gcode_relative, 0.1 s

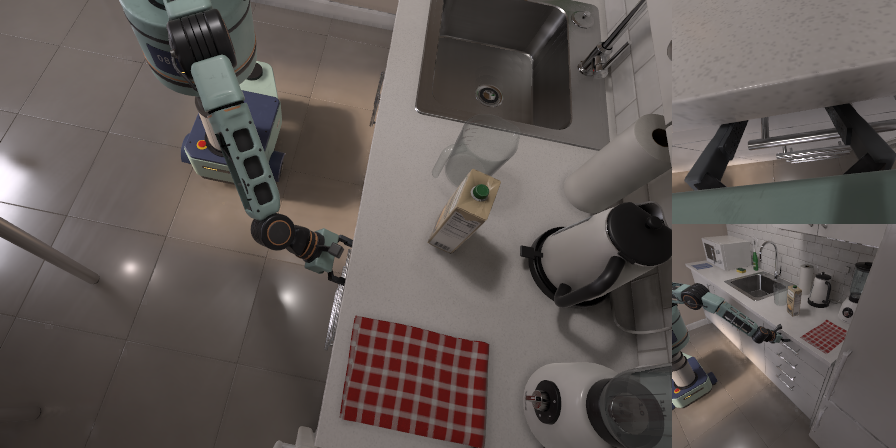R 638 604 837, 0 85 -53, 100 0 0, 79. Camera 931 539 1749, -39 -1 -92, -19 98 7

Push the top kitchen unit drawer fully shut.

G91 G1 X0.0 Y0.0 Z0.0 A0.0 B0.0 C0.0 S80.0
